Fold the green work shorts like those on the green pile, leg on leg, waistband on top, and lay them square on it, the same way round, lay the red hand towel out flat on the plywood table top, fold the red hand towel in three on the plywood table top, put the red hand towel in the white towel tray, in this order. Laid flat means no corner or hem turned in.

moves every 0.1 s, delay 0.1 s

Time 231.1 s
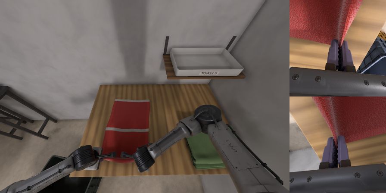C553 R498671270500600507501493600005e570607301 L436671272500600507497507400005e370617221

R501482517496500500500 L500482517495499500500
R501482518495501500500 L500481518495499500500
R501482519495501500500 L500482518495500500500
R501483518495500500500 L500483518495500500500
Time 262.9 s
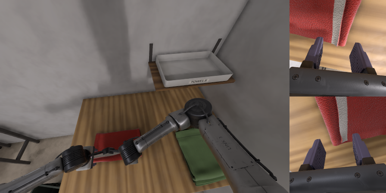C553 R483668277499599513489487599054e556601303 L429668271498599513510514401054e365608218

R497513502 L499513501499500500500
R498511502499500500504 L499512500
R499511501 L499511500
R500511501499500500500 L500510500
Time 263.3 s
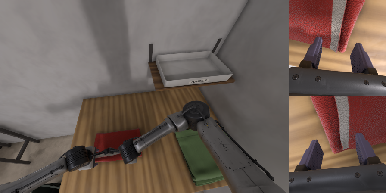C553 R482673277499599512489488599065e555604302 L428673271498599513510513401057e365611217

R500510500 L500509500
R500509500 L500509500500500500503
R499508500 L500508501
R500507500 L500508500
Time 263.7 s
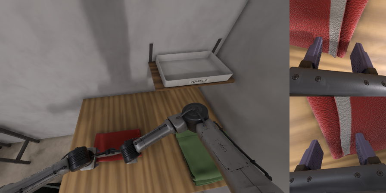C553 R482678277499599511488489599065e555607301 L428677271498599512510513401057e366612217

R500507500 L500507500
R500506500 L500506500500500500503
R500505500 L500505500
R500504500 L500504500
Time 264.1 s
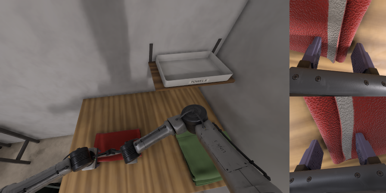C553 R482680277499599511488489599065e555608300 L428680271498599512510513401060e367614217

R500504500 L500504500
R500504500 L500504500
hold
hold
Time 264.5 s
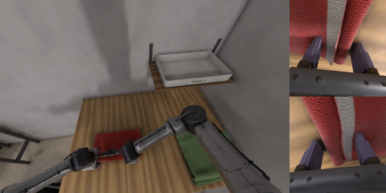C553 R482681278499599512489488599065e555609300 L429681271498599513510513401060e367614217

R500502501500499500494 L500502501500500500494
R500502502500499500489 L500502502500500500489
R500502503501500500500 L500502503501500500500
R500502504501500500483 L500502505501500500484
R500502505501500500500 L499502505501500500500
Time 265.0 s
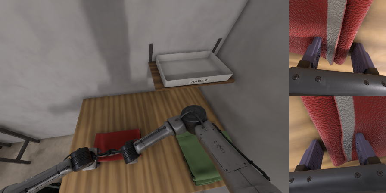C553 R482681278498599513488487598061e554608300 L429681272499599514510514402057e367614217

R500502503501500500486 L500502503501500500487
R500503500501500500500 L500503500502500500500
R501502500501500500492 L500503500502500500493
R501502502502500500500 L500502501502500500500
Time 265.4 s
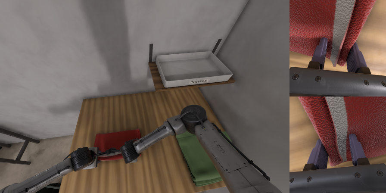C553 R481681280498599516488484598039e554608300 L428681274499598517510518402036e367614217

R501503501502500500494 L500503501501500501495
R501502502502500500500 L499503501502500501500
R501502502502499500494 L500502502503500500494
R500503503504500500500 L500502502503500500500
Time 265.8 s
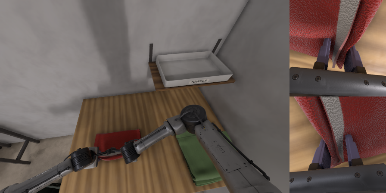C553 R481681281498598520488480597027e554608300 L428681275498598521510521403026e367615216

R500502503504500501493 L500503501504500500495
R500502503505500501500e497498501 L499502502505500501500
R501502503506500500492 L499502502505500501494
R501502504508500500500 L499502503507500501500e499500497
